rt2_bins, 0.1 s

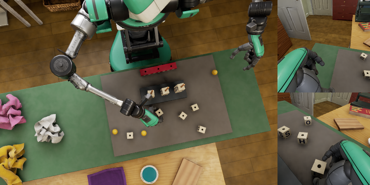R 592 -11 839, -20 46 -87, 91 41 1, 30, tips 15 15 125, 15 75 126, 6 44 74, -10 40 66, -21 39 60. L 444 362 1048, 30 -42 -86, -82 -58 0, 39, tips 15 -10 124, 15 -83 126, 6 -44 74, -10 -41 66, -21 -40 59. Base. Camera 602 -119 1865, -13 3 -99, 19 98 0

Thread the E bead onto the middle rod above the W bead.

0 127 129 126 128 128 128 193 128 129 128 128 127 128 128 128 128 128 128 128 128 128 128 128 128 128 128 128 128 151 128 128 128 128 128 128 128 128 128 128 128 128 128 128 128 128 128 128
